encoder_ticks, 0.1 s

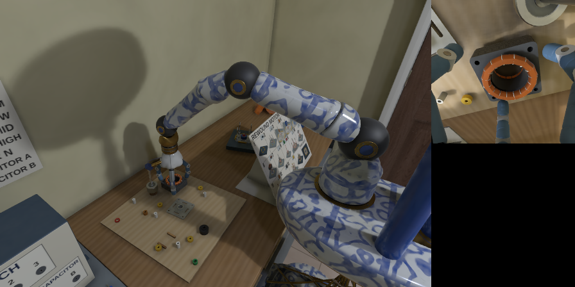R joints -17 63 -6 70 7 48 57, 624 141 49, 0 0 -100, 69 -73 0, 104, tips 0 -60 147, 52 30 147, -52 30 146. Torso joints 590. Base. Camera 64 634 681, 49 -69 -53, -82 -58 0
1849,2764,1980,2840,2129,2589,2691,104,0,-60,147,52,30,147,-52,30,146,590,0,0,2048

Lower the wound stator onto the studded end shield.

1850,2775,1981,2837,2130,2579,2691,104,0,-60,147,52,30,147,-52,30,147,590,0,0,2048
